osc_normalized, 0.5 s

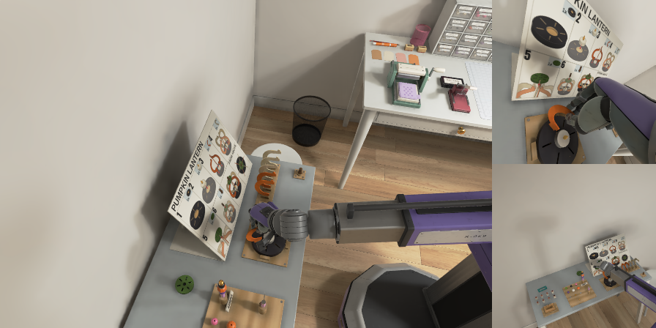R 726 -156 124, 4 -6 -100, 49 -87 7, 0, tips 16 40 122, 23 58 122, 7 52 123, -8 29 65, -17 31 58. Base. Camera 803 346 1070, -5 -62 -78, -100 7 1

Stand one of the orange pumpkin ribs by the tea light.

[0.001, 0.001, -0.055, 0.000, 0.000, 0.000, 1.00, 0.000, 0.000, 0.000, 0.000, 0.000, 0.000, 0.000, 0.000, 0.000, 0.000, 0.000, 0.000, 0.000, 0.000, 0.000, 0.000, 0.000, 0.000]
